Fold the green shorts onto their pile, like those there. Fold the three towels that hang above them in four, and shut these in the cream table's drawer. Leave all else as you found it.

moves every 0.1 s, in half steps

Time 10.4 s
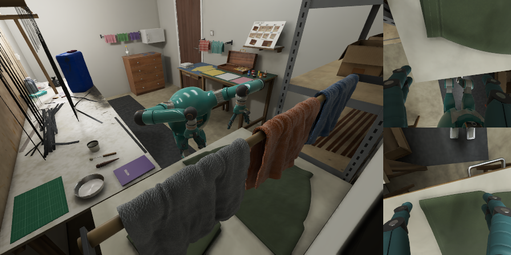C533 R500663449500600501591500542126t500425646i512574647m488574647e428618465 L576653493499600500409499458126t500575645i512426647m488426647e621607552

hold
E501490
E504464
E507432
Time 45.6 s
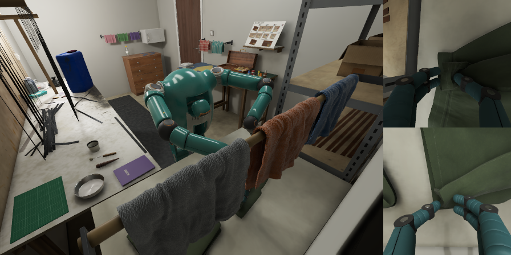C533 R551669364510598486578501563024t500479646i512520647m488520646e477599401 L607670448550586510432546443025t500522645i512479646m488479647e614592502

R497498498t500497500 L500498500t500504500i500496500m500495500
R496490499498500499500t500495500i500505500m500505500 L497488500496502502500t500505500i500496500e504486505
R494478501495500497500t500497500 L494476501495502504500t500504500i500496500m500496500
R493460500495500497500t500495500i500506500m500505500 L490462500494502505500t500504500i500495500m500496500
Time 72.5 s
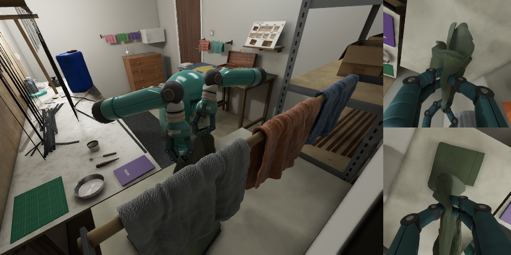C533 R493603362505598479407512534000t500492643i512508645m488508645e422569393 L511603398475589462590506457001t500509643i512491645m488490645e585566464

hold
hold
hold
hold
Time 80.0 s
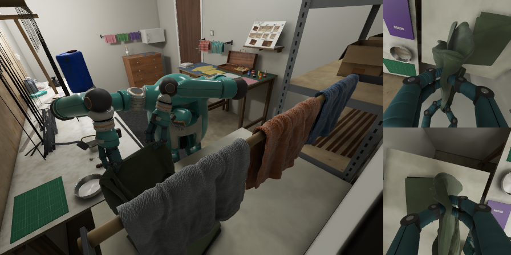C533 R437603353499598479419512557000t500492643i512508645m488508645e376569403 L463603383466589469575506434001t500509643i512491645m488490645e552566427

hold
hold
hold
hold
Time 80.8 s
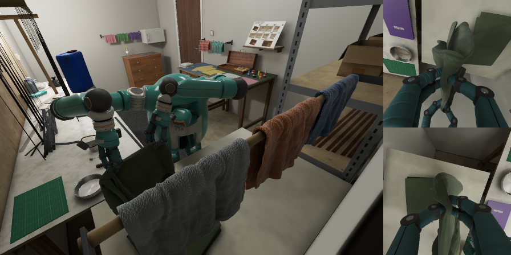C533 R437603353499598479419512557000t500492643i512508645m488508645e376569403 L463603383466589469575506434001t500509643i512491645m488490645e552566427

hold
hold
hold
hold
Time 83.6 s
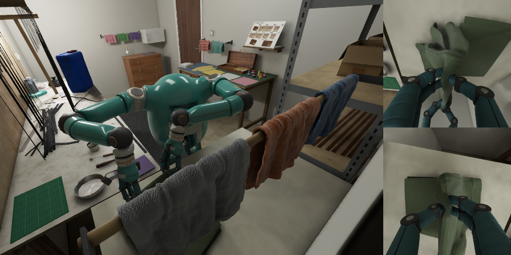C533 R450632342503596473420519557000t500492643i512508645m488508645e384582395 L477632372473589464576497435001t500509643i512491645m488490645e560581426

R533516470494500496500 L537516474496498495500
R531516470495500498500 L537516474496498495500
R531518469495500498500 L537518474496498495500
R531520469495500498500 L537520474496498495500
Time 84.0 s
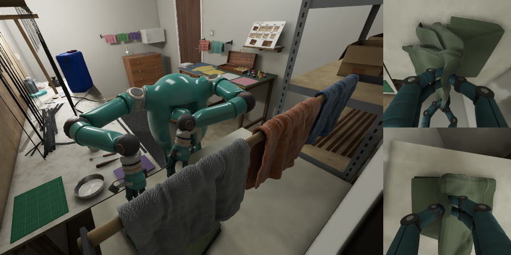C533 R458636336505595470420522556000t500492643i512508645m488508645e390586391 L484636366476589461577493436001t500509643i512491645m488490645e563582427

R531520469495500498500 L538522476496498495500
R531520470494502496500 L538522476495500493500
R531522469492502497500 L537522474495500493500
R529524469 L537524474496498495500
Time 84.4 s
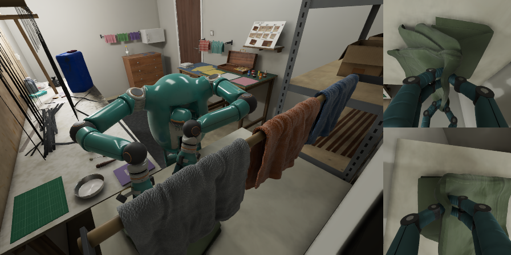C533 R465640330508594467421526556000t500492643i512508645m488508645e396589388 L491640360479588458577488437001t500509643i512491645m488490645e565585427

R531524469495500498500 L538526476496498495500
R531524469494500496500 L538526476496498495500
R527526470492500497500 L538526476496498495500
R526526473 L536528477498498494500
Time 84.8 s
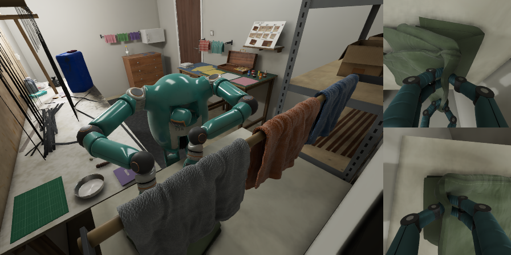C533 R472645325510593464421529554000t500492643i512508645m488508645e403593386 L498645355482587455577484438001t500509643i512491645m488490645e566588428

R526526473495502498500 L535528480498498494500
R525526471495502498500 L533528480496500495500
R524528473495502498500 L533528480496500495500
R522528474495502498500 L533528480496498495500
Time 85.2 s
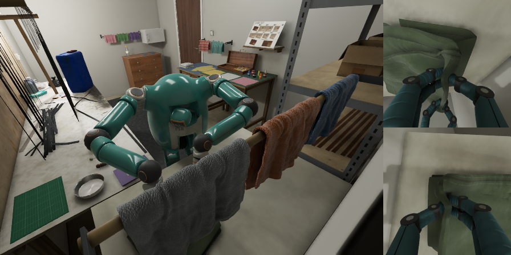C533 R478651320512592462422532554000t500492643i512508645m488508645e409597384 L504651350485587453577480439001t500509643i512491645m488491645e567591428

R520528475495500498500 L533530480496498495500
R520528475495500498500 L532530483t500481490
R522530474495502498500 L532530483498498494500
R522530474495502498500 L531530481496498495500m500515493
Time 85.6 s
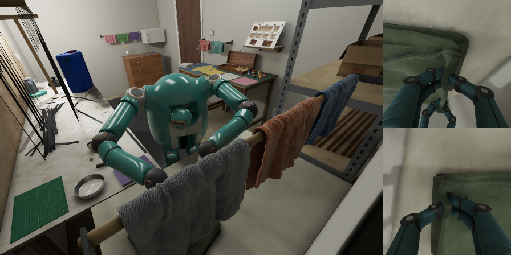C533 R484657315514591460422535553000t500492643i512508645m488508645e416600384 L509657346487586451577477441001t500509643i512491645m488491645e567594429

R518530476496500500500 L530530484496498495500
R515526479496500500500 L529528486
R512520480496502500500 L523522489499500496500
R507514484 L519516493499500496500
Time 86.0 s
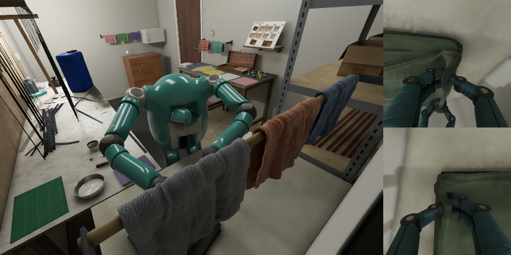C533 R488662312514590458423537552000t500492643i512508645m488508645e422603384 L513662342489585449577475441001t500509643i512491645m488491645e566597429

R502508488497502499500 L516510496
R499504492 L511506500
hold
hold
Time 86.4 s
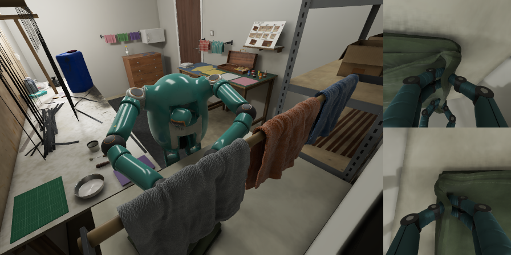C533 R489663311515589457423538551000t500492643i512508645m488508645e423604384 L514663341490585448577474442001t500509644i512491645m488491645e566598429

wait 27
R495502493 L509504501
R497502493t500517491i500487494m500487494 L508504499t500482490
R502504493t500512494i500491496m500491496 L508506499t500487494i500511496m500511496
R504504494t500501500i500500499m500501500 L509506496t500498499i500501499m500501499
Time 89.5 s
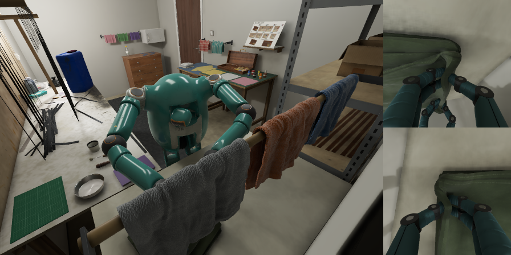C533 R489663311515589457423538552000t500492643i512508645m488508645e424604384 L515663341490585448577474442001t500509644i512491645m488491645e566598429

R505506496t500493503i500506502m500506502 L509506494t500506501i500495501m500495501
R507504495t500490503i500509502m500509502 L507506495t500508501i500492501m500493501
Rt500489502i500510502m500510502 Lt500510501i500491501m500491501
R504500499i500506500m500509501 Lm500494501
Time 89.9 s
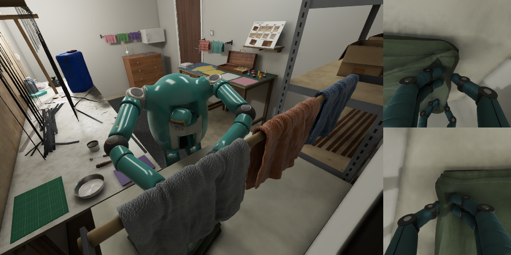C533 R490664310514589457423538552016t500482646i512516647m488515646e425604384 L516664340490585448577474442015t500517645i512485646m488485646e566599429

Rt500498500i500502500 L499498498t500502501i500496501m500497501
Rt500498499i500503499m500507500 Lt500502500i500495500m500497500
R502500499i500502500m500506500 Li500495500
R502498499t500497500i500504500m500508500 L502498499t500504500i500493500m500496500
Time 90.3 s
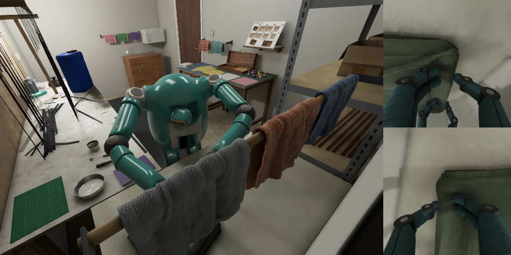C533 R490664310514589457423538552025t500479645i512519646m488522646e426604384 L516664340490585448577473442024t500521645i512480646m488481647e565599429

R502494499t500497500i500504500m500507500 L502496499i500493500m500496500
R500494500t500495500i500506500m500508500 L502494499t500504500i500493500m500495500
R499494498m500507500 L500492500t500504500i500493500m500495500
R499492498t500495500i500505500m500507500 L500492500t500505500i500496500m500496500
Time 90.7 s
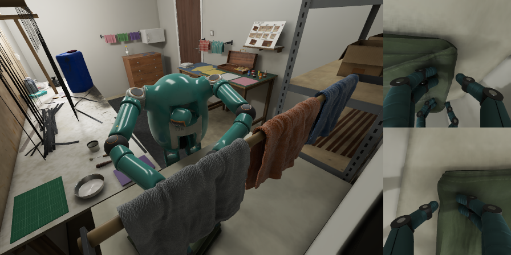C533 R491663310514589457423538552035t500474645i512524646m488529646e426604384 L516663340490585448577473442034t500525645i512472646m488476647e566598429

R500490500t500496500i500505500m500506500 L499492498t500505500m500495500
R500488500t500495500i500505500 L500488500t500505500i500499500m500495500e501486497
R494476502m500499500 L495478504i500499500
R487464505t500496500i500504500m500499500 L490464508t500504500i500497500m500496500
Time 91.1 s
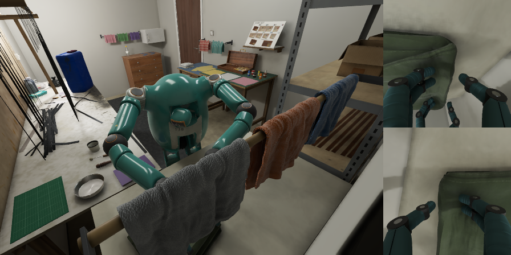C533 R490660310514589457423538552046t500469645i512530646m488534646e425602383 L516660340490585448577473442044t500531645i512470646m488470647e566596428

R480450510 L485450512
R474444515499500498500t500497500i500504500m500501500 L483444516t500504500i500496500m500497500
R470444516499502496500 L480444519497500497500
R468448517497502493500 L478448521493502494500m500498500
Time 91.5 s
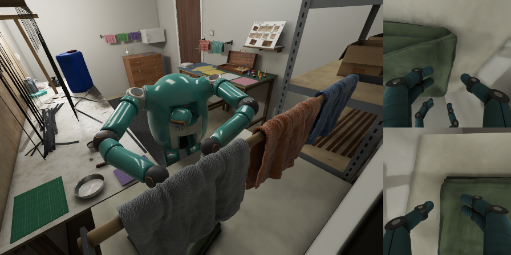C533 R485648312515588456424539552050t500466645i512533646m488534646e416597383 L512649343491585447576472442051t500535645i512467646m488467647e568589429

R463450521496504489500t500499500 L477450524491502493500
R456452524495506487500 L476452527490502491500
R450454526496506484500e423476522 L473454530487502490500
R450456526496506484500 L472456533487504490500
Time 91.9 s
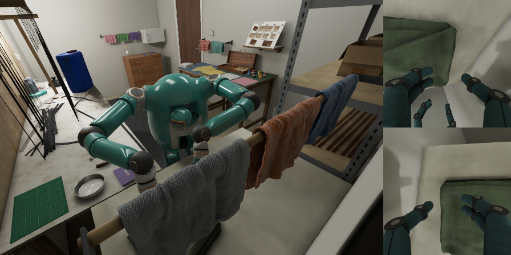C533 R476638317522585452430548553051t500465645i512534646m488534646e400593387 L507638349495580441573463443052t500535645i512466646m488466647e569582429

R455462527496506489500 L475462529490504491500
R462472524496504491500 L480472525493502494500
R474480515 L485480517496500495500
R484488508499502496500 L491486510497500497500
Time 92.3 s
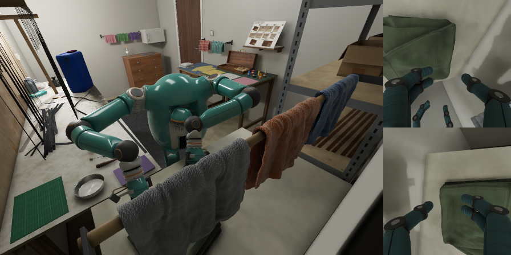C533 R468631322526582449435554554052t500465645i512534646m488534646e389589392 L503631354499577436570455445052t500535645i512466646m488466647e568577429

R493494503
hold
R500500500
L500500500
E501498
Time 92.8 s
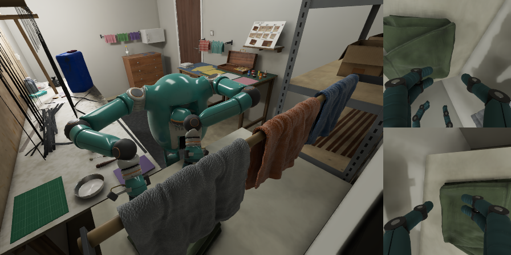C533 R467630323527581448436555554052t500465645i512534646m488534646e387589392 L502630355499576436570455445052t500535645i512466646m488466647e568577429

E514481
E535452
E558421
E571403
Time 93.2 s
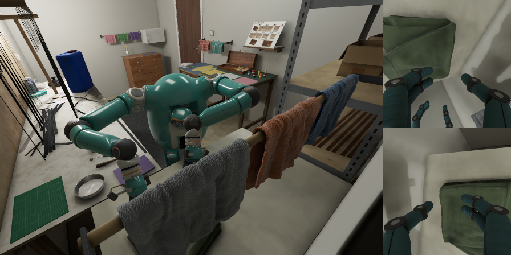C533 R467630323527581448436555554052t500465645i512534646m488534646e387589392 L502630355499576436570455445052t500535645i512466646m488466647e568577429

E570405
E553428
hold
hold
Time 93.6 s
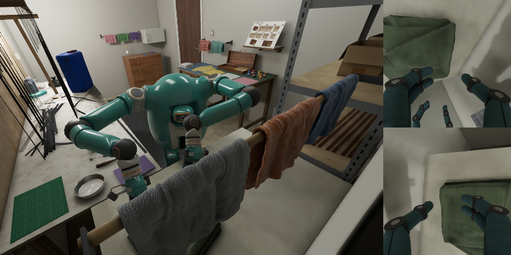C533 R467630323527581448436555554052t500465645i512534646m488534646e387589392 L502630355499576436570455445052t500535645i512466646m488466647e568577429

hold
hold
hold
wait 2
R498494500500500498500 L500494500500502498500
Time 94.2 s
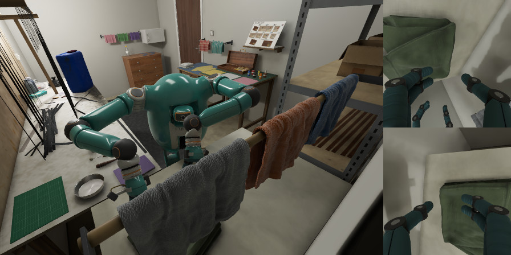C533 R467630323527581448436555554052t500465645i512534646m488534646e387589392 L502630355499576436570455445052t500535645i512466646m488466647e568577429

R498486500 L502486502498502496500
R496472502498502494500 L504472504496502494500e502474504
R496460504496504492500 L506460504494504492500
R492448504494504490500 L506446506492506488500
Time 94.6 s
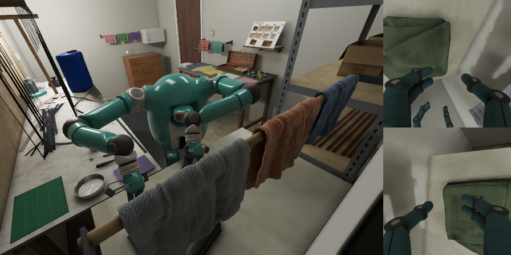C533 R466625323529580447439558554052t500465645i512534646m488534646e386587393 L503625355501575433567450445052t500535645i512466646m488466647e568572430

R492438504494504488500 L506438508490508486500
R492434504494504488500 L508434508490508486500
R492432502494506488500 L508434506490508484500
R494434500494506486500 L506434504490508484500
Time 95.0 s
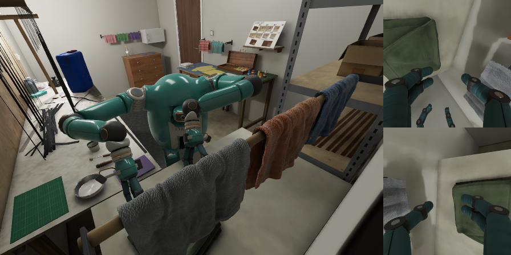C533 R464611324534574442447566553052t500465645i512534646m488534646e382583396 L505611357504569428557439445052t500535645i512466646m488466647e569564432

R496434500492504486500 L506434504490508484500e500454514
R496436500492504486500 L504434506490508484500e498454516
R496436500494506486500 L504434504488508484500e498460516
R496434500494506488500 L502436502488508486500e498464516
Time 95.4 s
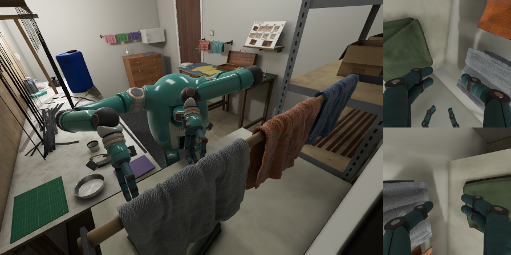C533 R463596324539567437456574552052t500465645i512534646m488534646e379579398 L506596357508562422546428447052t500535645i512466646m488466647e569555436

R496440500494506488500 L502440502490508486500
R498440498492504488500 L502438500490506486500
R500438496492502488500 L504438496490502488500
R504434490492500490500 L508436488490500490500
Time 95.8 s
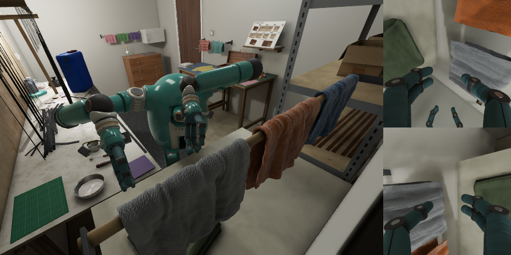C533 R463583323543560433464580549052t500465645i512534646m488534646e379576399 L506583357510555417536421451052t500535645i512466646m488466647e568548438

R510430482490498492500 L512432480490500492500
R516430476490498492500 L518430472490500492500
R520430472490498492500 L522428464492498492500
R522430466490498492500 L524430458492498492500e486478508
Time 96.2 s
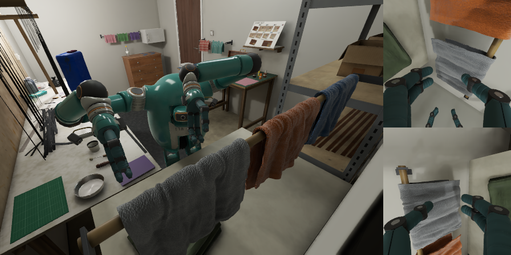C533 R466568318547553429469585543052t500465645i512534646m488534646e384573396 L510568351514549414531415457052t500535645i512466646m488466647e566544440

R524432462490498492500 L524432454490498492500e486480506
R526438462492498492500e542480480 L526438452490498492500
R526446462492498492500 L528446452490498492500
R526450464490498492500 L526452456488500492500
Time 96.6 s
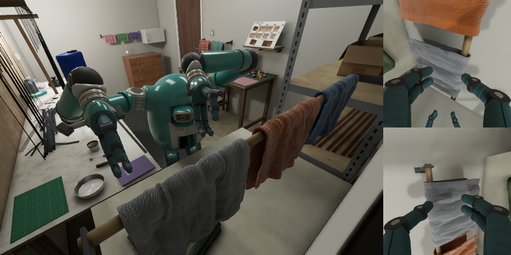C533 R472553310552545427474589537052t500465645i512534646m488534646e393569391 L516554341518542411527411463052t500535645i512466646m488466647e563540441

R524468464490500494500 L524466458490500492500
R522480468490500494500 L518480462492500494500
R518490472492498494500 L514488466492498496500
R516500476 L510498472
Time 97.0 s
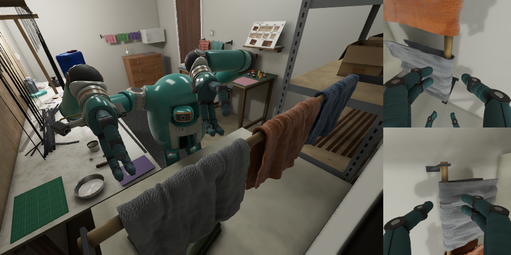C533 R477548303554538425477592531052t500465645i512534646m488534646e400569389 L520549333520536409523408469052t500535645i512466646m488466647e560542439

R514506480 L506504476498500498500
R512508484 L506508480
R508508488 L504510484
R506508492 L500508490
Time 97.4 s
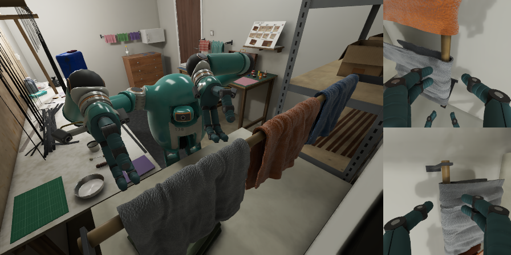C533 R479549299555538425478593530052t500465645i512534646m488534646e403569387 L522550328520535408522407470052t500535645i512466646m488466647e558544437

R504506494 L498506494
hold
hold
hold
R502502496 L502502494
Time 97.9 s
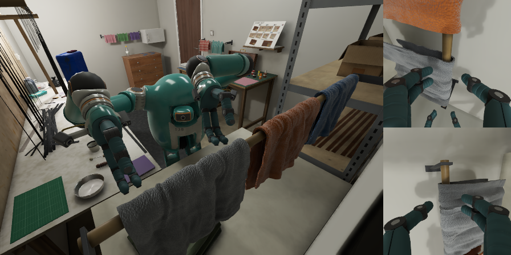C533 R480550299555538425478593530052t500465645i512534646m488534646e404569387 L521551327520535408522407470052t500535645i512466646m488466647e558544437

R506504492 L502504488
R514508486 L500508480
R518510480 L500512474
R520512478 L502514470
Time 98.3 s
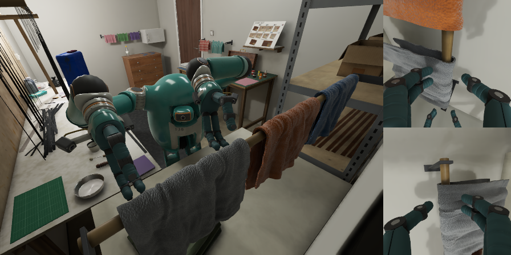C533 R482552296555538425478593530052t500465645i512534646m488534646e407570386 L522552323520535408522407470052t500535645i512466646m488466647e555546435

R520510478 L502512468
R522510478 L502512470
R520510478 L502512472
R514508484 L502508478
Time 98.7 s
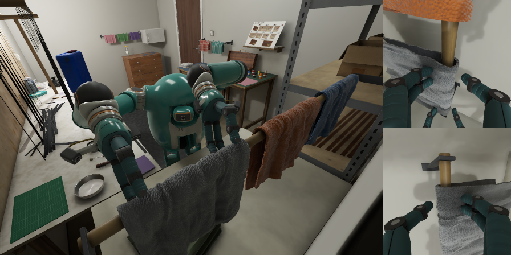C533 R487554291555538425478593530052t500465645i512534646m488534646e414570385 L522555317520535408522407470052t500535645i512466646m488466647e550550432

R510506490 L500506484
hold
hold
hold
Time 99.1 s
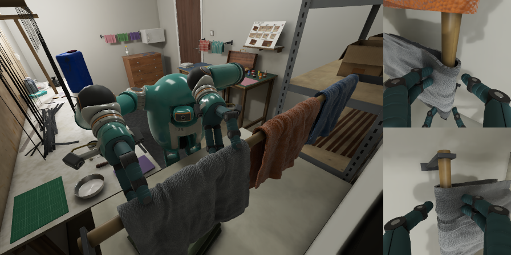C533 R488555290555537425478593530052t500465645i512534646m488534646e416570384 L522556315520535408522407470052t500535645i512466646m488466647e549551431

L500500500
R500500498
hold
hold
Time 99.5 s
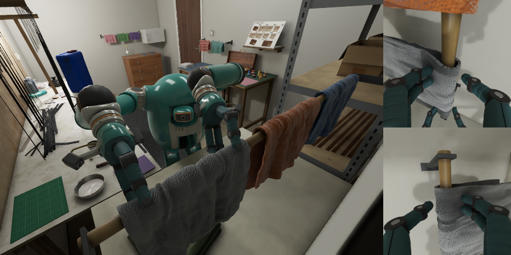C533 R488555289555537425478593530052t500465645i512534646m488534646e416570384 L522556315520535408522407470052t500535645i512466646m488466647e549551431

hold
Rt500505500i500495500m500495500 Lt500495500i500505500m500505500
hold
Rt500505500 Lt500495500m500505500
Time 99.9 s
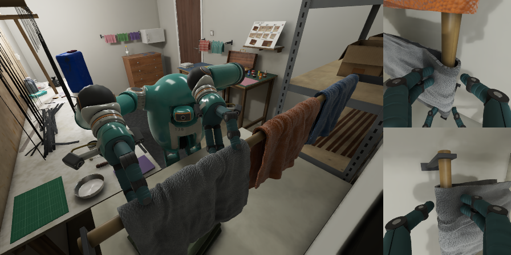C533 R488555289555537425478593530046t500468645i512531646m488531646e416570384 L522556315520535408522407470046t500532645i512469646m488469647e549551431

Rt500505500i500495500m500496500 Lt500495500i500505500m500506500
Rt500505500i500495500m500495500 Lt500495500i500505500m500506500
Rt500505500 Lt500495500m500506500
Rt500505500i500495500m500496500 Lt500495500i500504500m500506500
